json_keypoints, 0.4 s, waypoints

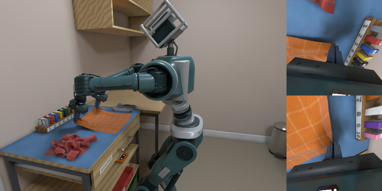R 613 -126 861, 37 0 -93, 93 3 37, 3. L 601 130 865, 37 0 -93, 93 3 37, 2. Base. Camera -139 973 1303, 31 -91 -27, -95 -31 -2
{"right": {"points": [568.8, -126.0, 972.6, 602.2, -126.5, 856.8, 623.8, -125.8, 865.3]}, "left": {"points": [557.3, 129.1, 977.0, 611.5, 129.9, 869.4, 591.2, 129.2, 861.4]}, "base": [0.0, 0.0, 0.000]}

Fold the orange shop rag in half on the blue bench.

{"right": {"points": [568.5, -125.9, 972.6, 603.4, -126.4, 857.4, 622.0, -125.7, 864.8]}, "left": {"points": [557.9, 130.2, 978.0, 611.9, 131.1, 870.4, 592.5, 130.3, 862.6]}}
